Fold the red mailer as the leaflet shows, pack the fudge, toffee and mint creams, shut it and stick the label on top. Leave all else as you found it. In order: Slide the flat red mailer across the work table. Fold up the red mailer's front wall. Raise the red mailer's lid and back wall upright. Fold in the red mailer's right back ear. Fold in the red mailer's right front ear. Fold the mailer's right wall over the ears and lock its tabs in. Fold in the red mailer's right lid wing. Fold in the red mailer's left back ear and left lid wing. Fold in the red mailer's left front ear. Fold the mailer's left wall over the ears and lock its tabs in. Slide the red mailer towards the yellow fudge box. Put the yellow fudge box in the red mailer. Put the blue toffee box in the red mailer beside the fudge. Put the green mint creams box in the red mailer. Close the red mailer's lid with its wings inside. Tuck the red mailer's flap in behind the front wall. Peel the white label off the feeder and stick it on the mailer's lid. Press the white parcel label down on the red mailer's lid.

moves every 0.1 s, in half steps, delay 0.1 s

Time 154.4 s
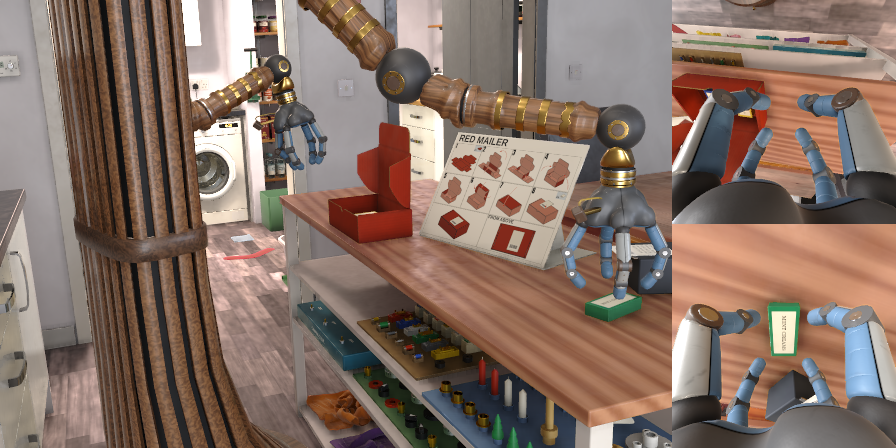C514 R627615567500600500517500599096t500443679i558500679m500558679r442500679e534519609 L477586780524597495411524538060t500540679i540500679m500461679r461500679e382548721

R499536498
R498528501t500499500
R498524501
R496522501
R496512501
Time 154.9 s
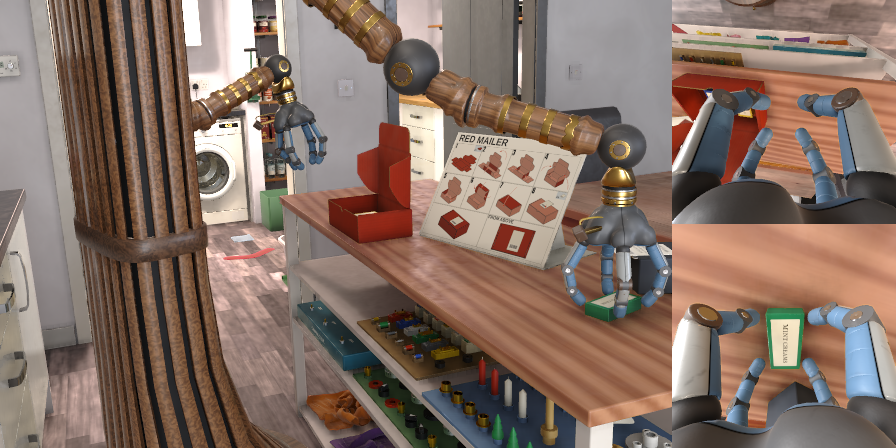C514 R627625567500600501518500598098t500441679i558500679m500559679r442500679e538515605 L477586780524597495411524538060t500540679i540500679m500461679r461500679e382548721

hold
hold
Rt500502500i497500500m500497500r502500500
Rt500508500i492500500m500491500r508500500
Rt500511500i488500500m500488500r511500500
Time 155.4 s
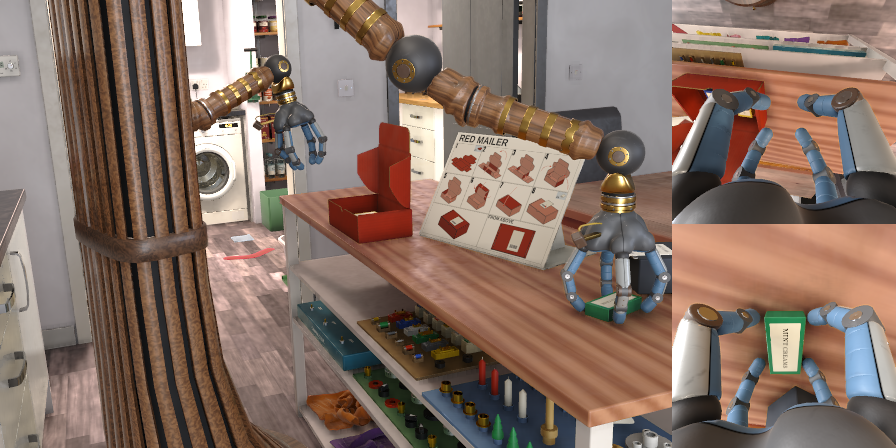C514 R627627567500600500518500598095t500443679i557500679m500557679r443500679e539514605 L477586780524597495411524538060t500540679i540500679m500461679r461500679e381548721

Rt500511500i488500500m500488500r511500500
Rt500511500i488500500m500487500r511500500
Rt500501500i498500499m500498499r501500500
Rt500502498i495499497m500495497r505501498
Rt500505497i490499496m499490495r509501496
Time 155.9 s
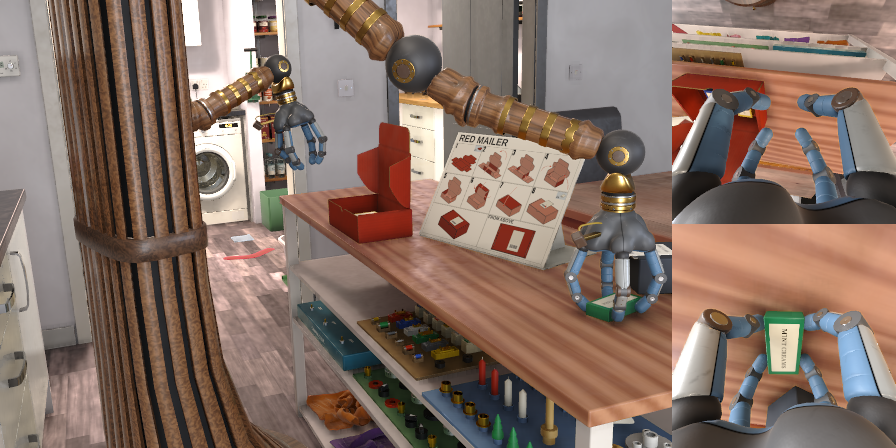C514 R627626567500600500518500598074t500453680i547501680m500547680r452499680e539514605 L477586780524597495411524538060t500540679i540500679m500461679r461500679e382548721

Rt500507497i488498496m499489496r511501496
Ri489498497
Ri490498497r509502497
Rm498491497
hold
Ri490497497
hold
R497494502
R497492502
hold
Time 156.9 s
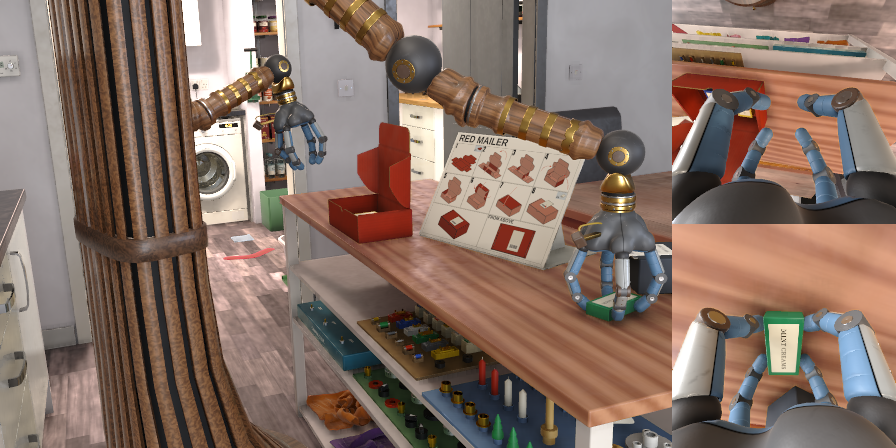C514 R627626567500600500518500598072t500453678i546500678m501545678r454499678e539514605 L477586780524597495411524538060t500540679i540500679m500461679r461500679e381548721

hold
Ri490496497m497491497r509503497
hold
R497484500
R496462501
R492452506
R484456512i490496497m496491498
